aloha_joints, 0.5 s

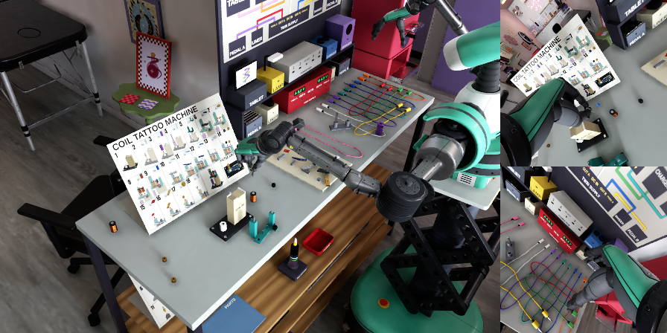R joints 77 60 -32 113 74 -102 31, 469 -262 1198, 0 0 -100, 99 17 0, 96, tips 15 -12 123, 21 106 124, 4 106 125, -13 107 122, -28 104 102. L joints 98 96 -82 91 97 -59 -9, 470 547 1076, 8 -2 -100, -99 6 -8, 0, tips 15 -37 124, 17 -55 125, 6 -45 63, -10 -42 56, -22 -41 51. Torso joints 276. Base. Camera -204 1332 1950, 50 -58 -65, -76 -65 0
[1.702, 1.683, -1.425, 1.596, 1.700, -1.038, -0.162, 0.00, 0.015, -0.037, 0.124, 0.017, -0.055, 0.125, 0.006, -0.045, 0.063, -0.010, -0.042, 0.056, -0.022, -0.041, 0.051, 1.346, 1.041, -0.563, 1.966, 1.299, -1.776, 0.535, 1.00, 0.015, -0.012, 0.123, 0.021, 0.106, 0.124, 0.004, 0.106, 0.125, -0.013, 0.107, 0.122, -0.028, 0.104, 0.102, 0.276, 0.000, 0.000, 0.000]

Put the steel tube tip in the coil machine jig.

[1.660, 1.551, -1.397, 1.088, 1.862, -1.084, -0.537, 0.00, 0.016, -0.048, 0.120, 0.018, -0.044, 0.121, 0.006, -0.045, 0.063, -0.011, -0.042, 0.057, -0.021, -0.041, 0.051, 1.347, 1.040, -0.563, 1.966, 1.299, -1.777, 0.535, 1.00, 0.015, -0.012, 0.123, 0.021, 0.106, 0.124, 0.004, 0.106, 0.125, -0.013, 0.107, 0.122, -0.028, 0.104, 0.102, 0.276, 0.000, 0.000, 0.000]
